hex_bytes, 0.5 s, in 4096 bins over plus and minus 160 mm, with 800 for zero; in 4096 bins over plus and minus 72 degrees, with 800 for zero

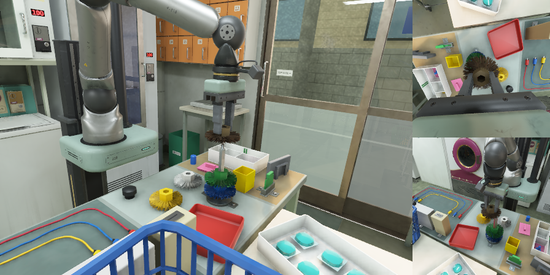R 50 170 609, 0 100 0, -66 0 -75, 35. Camera 399, 1 31 95, 100 -4 0

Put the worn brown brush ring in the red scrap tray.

A8DC529F18057F5905FFF
